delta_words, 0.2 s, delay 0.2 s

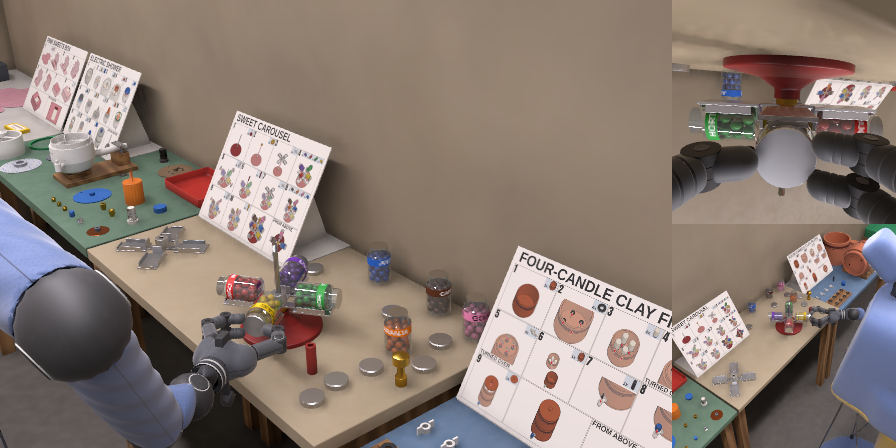R -191 819 1366, 31 9 95, -95 -1 31, 35, tips 0 -30 159, 15 28 160, -15 28 160. Base. Camera 899, -2 41 91, 100 5 0

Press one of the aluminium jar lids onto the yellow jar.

R up 1 away 4 tipaway 2 tipright 1 close 15t500514493i500489495m500489496 B500500500
